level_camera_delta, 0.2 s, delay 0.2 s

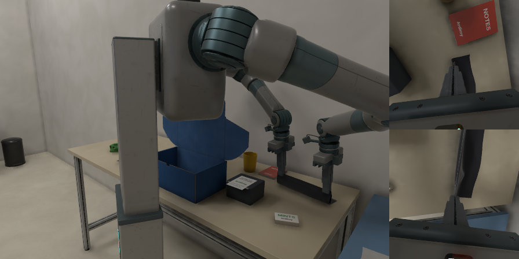R 521 459 936, 11 99 7, 81 -13 56, 2. L 400 460 1110, 11 99 7, 82 -13 56, 2. Base. Camera 528, 0 23 97, 100 0 0

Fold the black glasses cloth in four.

R469535478508500491499 L469534479506500490499 B500500500
